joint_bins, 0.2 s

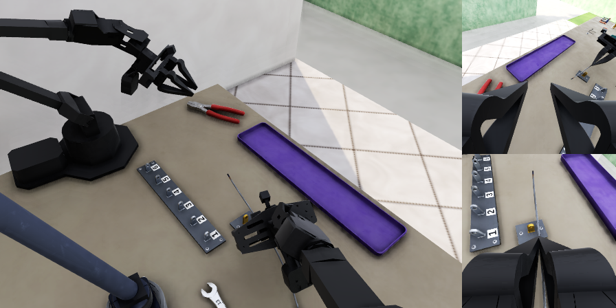R joints 63 23 103 35 16 129, 276 31 53, 15 64 -75, 99 -13 8, 0. L joints -2 -45 152 56 47 108, 291 355 175, 55 -59 -59, -67 -73 10, 30. Camera -9 -328 671, 37 62 -69, 86 -52 0

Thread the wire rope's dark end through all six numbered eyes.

123 110 159 179 127 64 0 181 139 121 91 106 177 116
